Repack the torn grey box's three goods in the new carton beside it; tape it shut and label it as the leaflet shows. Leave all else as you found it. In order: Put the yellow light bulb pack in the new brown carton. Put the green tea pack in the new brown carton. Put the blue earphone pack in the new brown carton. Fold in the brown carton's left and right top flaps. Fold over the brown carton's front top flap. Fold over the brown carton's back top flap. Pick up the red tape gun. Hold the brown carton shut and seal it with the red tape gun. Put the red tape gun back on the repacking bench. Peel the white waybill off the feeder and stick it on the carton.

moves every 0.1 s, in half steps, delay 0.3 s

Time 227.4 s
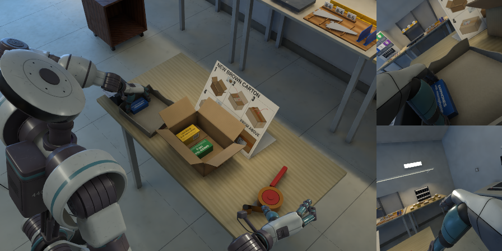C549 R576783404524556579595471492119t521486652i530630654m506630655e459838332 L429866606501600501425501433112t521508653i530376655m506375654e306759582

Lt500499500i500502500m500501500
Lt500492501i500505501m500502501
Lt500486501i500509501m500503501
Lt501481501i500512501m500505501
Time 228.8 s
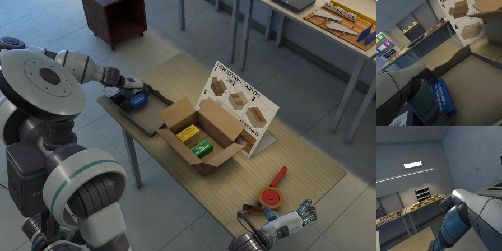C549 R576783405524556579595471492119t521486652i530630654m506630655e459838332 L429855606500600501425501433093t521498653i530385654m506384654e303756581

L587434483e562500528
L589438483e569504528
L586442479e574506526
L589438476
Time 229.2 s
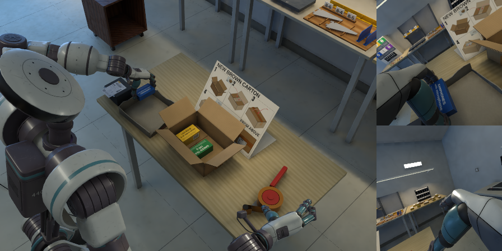C549 R576783404524556579595471492119t521486652i530630654m506630655e459838332 L441837604500600500425500433093t521498653i530385654m506384654e307754583

L589444470500502500500
L589456462
L590464453e590504518
L588472443e594502514
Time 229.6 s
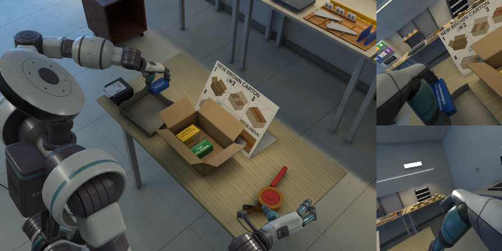C549 R576783404524556579595471492119t521486652i530630654m506630655e459838332 L460824599500600500425500434093t521498653i530385654m506384654e323755589

L586480438e595506510
L582490430500502500500e595510506
L579496427e594512500
L578502425e594514496
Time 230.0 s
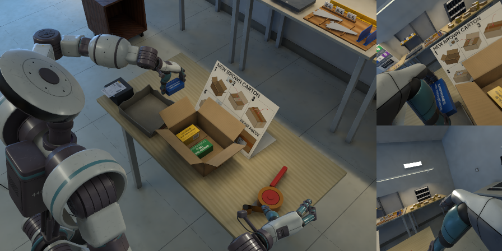C549 R577783404524556579595471492119t521486652i530630654m506630655e458838332 L479817588500600500425500434093t521498653i530385654m506384654e343756593

L575504422499502498500e595516491
L570512417e592518488
L565514415e591518482
L558518412e588520479
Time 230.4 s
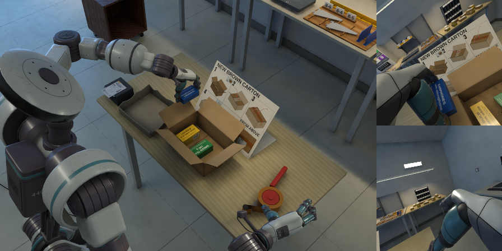C549 R576783404524556579595471492119t521486652i530630654m506630655e459838332 L497816573500600500424500435093t521498653i530385654m506384654e364759594

L551526410e583524476
L544532408500502500500e579528471
L541530405e576526468
L535536405e573530464
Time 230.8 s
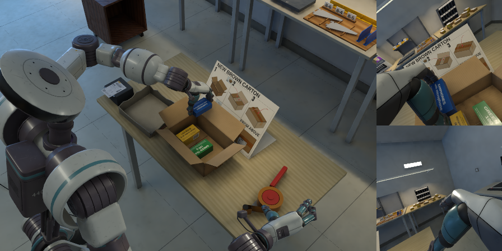C549 R577783404524556579595471492119t521486652i530630654m506630655e459838332 L510820554500600500424500435093t521498653i530385654m506384654e384762590

L533542405e572532462
L532536409e570530461
L529534414e563530459
L522528433500502500500e548524465
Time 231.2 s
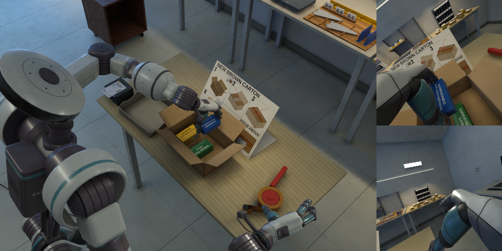C549 R576783404524556579595471492119t521486652i530630654m506630655e458838332 L519827534500600500423500436093t521498653i530385654m506384654e401769583

L516518454e533514476
L506510477
hold
hold
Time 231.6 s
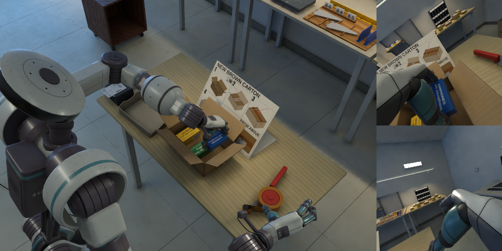C549 R577783404524556579595471492119t521486652i530630654m506630655e459838332 L525834517500600500423500436093t521498653i530385654m506384654e414775575

hold
L492520500
L485540500
L485562500500498500500e489530497
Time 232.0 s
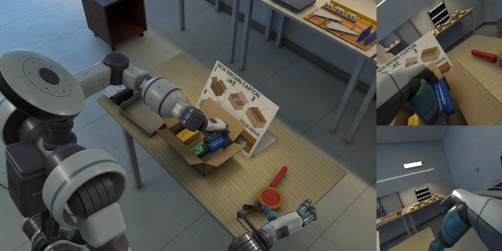C549 R576783404524556579595471492119t521486652i530630654m506630655e459838332 L525835516500600500423500436093t521498653i530385654m506384654e416776574

L492570500e491532492
L496580499e492538488
L498576501e494536487
L498568501e495532489
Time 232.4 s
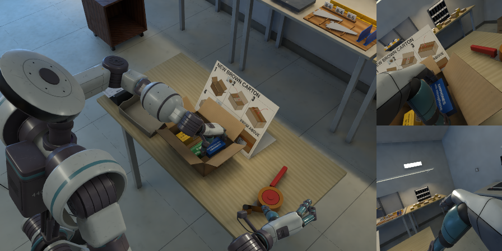C549 R576783404524556579595471492119t521486652i530630654m506630655e459838332 L523844516500600500423500436093t521498653i530385654m506384654e414780573

L500552500e497524490
L500538500
L498528501
L499516498
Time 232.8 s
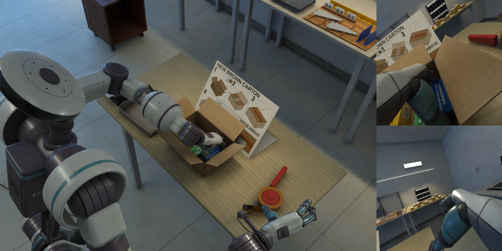C549 R577783404524556579595471492119t521486652i530630654m506630655e459838332 L523860516500600500423500436093t521498653i530385654m506384654e413787571

L499506498
hold
hold
L500500500500500500500
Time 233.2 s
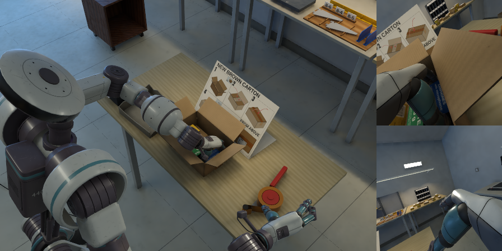C549 R576783404524556579595471492119t521486652i530630654m506630655e459838332 L523865516501600500423501436093t521498653i530385654m505384654e412790570

hold
hold
hold
Lt501486501i499510501
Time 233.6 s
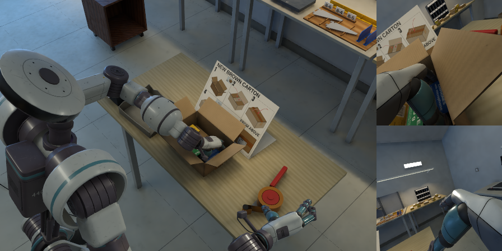C549 R576783404524556579595471492119t521486652i530630654m506630655e458838332 L523865516501600501423501436093t521498653i530385654m506384654e412790570

Lt501494500i500504500m500502500
Lt500501500i500499500m500499500
hold
Li500499500m500499500
Lt500500501i500499500m500499500
Lt500501500i500498500m500497500
Lt500505500i500494500m500493500
Lt500508499i500494500m500491500
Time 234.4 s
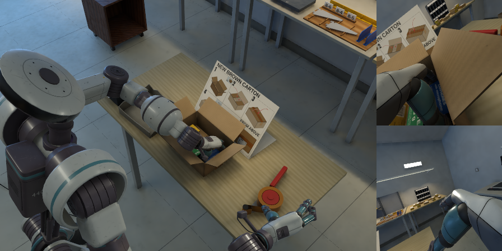C549 R576783404524556579595471492119t521486652i530630654m506630655e459838332 L523865515501600501423501436098t521501653i530383654m505383654e412790570

Lt500506500m500492500
Lt500502500m500497500
Lm500501500
hold
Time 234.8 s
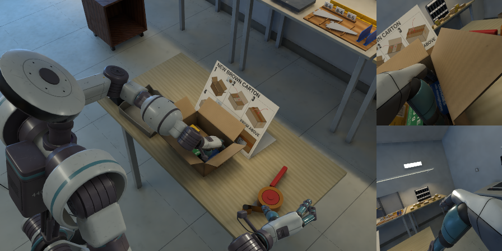C549 R576783404524556579595471492119t521486652i530630654m506630655e459838332 L523865516501600500423501436109t521506653i530378654m505376654e412790570

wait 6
L500486500
L500468500499500502500
L502442499m500501500e505470511
L500422500e506460515
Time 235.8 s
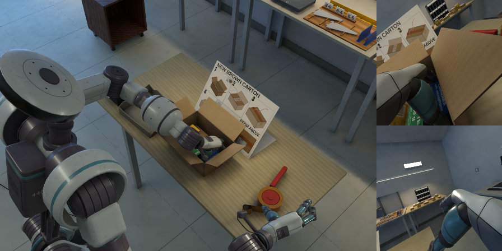C549 R576783404524556579595471492119t521486652i530630654m506630655e459838332 L523865516501600500423501436112t521508653i530376654m505374654e412790570

L500408500e507454517
L500410500500500500500e506456515
L502424499e507464510
L502446499e506474507
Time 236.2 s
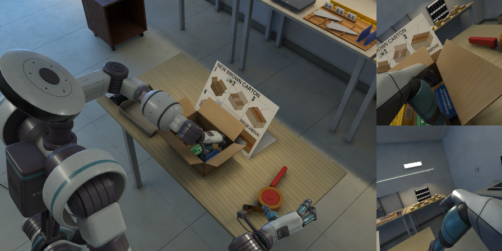C549 R577783404524556579595471492119t521486652i530630654m506630655e459838332 L523853516500600500423500436112t521508653i530376654m505375654e413785572

L500474500
L500490500
L500498500
hold
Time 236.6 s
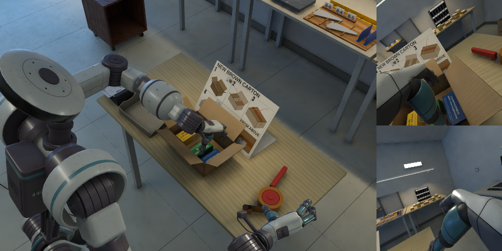C549 R576783404524556579595471492119t521486652i530630654m506630655e458838332 L523837515500600500423500436112t521508653i530376654m505375654e414777574

Rt500501500i500499500m500499500
R496508509499496498500t500504501i500496501m500495500 L489492512504506499500t500502500i500498500m500498500
R492518523501492496500t500507501i500493501m500492500 L474480526508512500500
R488524537500488494500t500509501i500491501m500490500 L458468543512518499500e447464538
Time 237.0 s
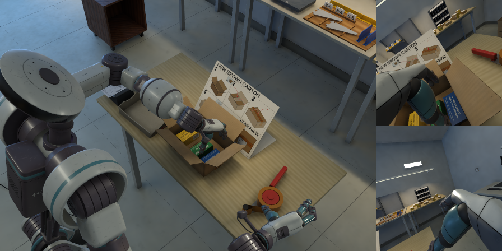C549 R576783404524556579595471492119t521486652i530630654m506630655e459838332 L523835515500600500423500436112t521508653i530376654m505375654e414777574

R486528544500484494500t500511500i500490500m500490500 L445460555516524497500e427454548
R483534551500482494500t500511500i500490500m500489500 L437454564518528497500e411450551
R483538555500480492500t500511500i500490500m500489500 L436456566518530497500e404452549
R483540557499478490500t500511500i500490500m500489500 L437458568518530497500e398454542
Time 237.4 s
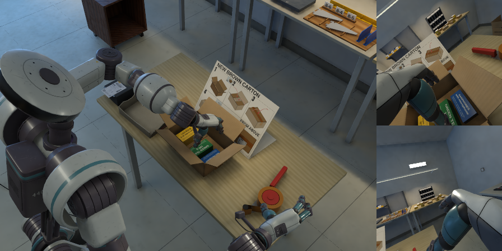C549 R575787410520555581595468498105t522495653i530620655m506621654e457839333 L516830522502600508417506444116t521510653i530374654m505374654e408773579

R484540559502478491500t500511500i500489500m500489500 L436466566518528499500e392460536
R482538559502478491500t500511500i500490500m500489500 L438472568518528499500e389462528
R482542559499478490500t500511500i500489500m500489500 L439482570518530499500e386466523
R484542559500478492500t500510500i500489500m500489500 L439490570518530499500e382474516
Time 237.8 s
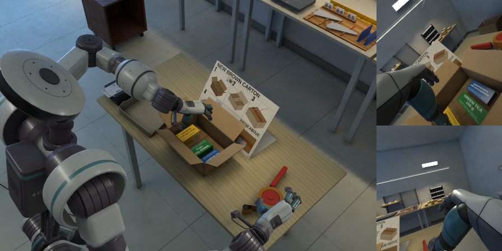C549 R570796422511554583591462513078t522509653i530607655m506607654e454841334 L502821537507598521407514466116t521510653i530374654m505374654e387762589

R482538559502478491500t500509500i500489500m500489500 L441492569520530496500e381476507
R482540559502480491500t500509500i500489500m500489500 L441498569520528496500e382476501
R482542559500480492500t500509500i500489500m500489500 L441504569518528497500e384482494
R484540559499478490500t500509500i500494500m500495500 L441502571518530497500e386478489
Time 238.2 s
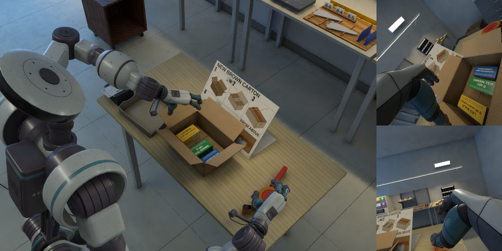C549 R566804435501553585585455527051t522522653i530593655m506593655e454843337 L489817552515593533402519490116t521510653i530374654m505374654e362755594

R484540559499478490500t499500500i500498500m500499500 L441502571518530497500
R484542559500478492500t500504499i500494499m500497499 L445504568518530499500
R482538559500478492500t500499500i500498500m500499500 L449504563520528498500
R482540559500478492500t500504500m500498500e514512542 L461512547520528496500
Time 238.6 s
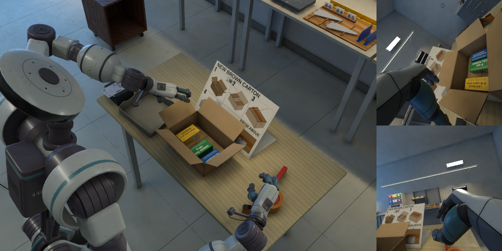C549 R561813448491554584576449540030t522532653i530582655m506583655e456845342 L477817567526587542403521515116t521510653i530374654m505374654e337750593

R482540559501478489500t500504499i500498499m500499500e515512544 L476520532518530497500
R484540561501480489500t500501500i500501500m500499500e518510541 L492528515518530497500
R484542561500480492500t500502500i500501500e521508538 L506536500518528499500
R484540559500480492500t500504499i500498499m500498499e524506541 L522542481518530499500
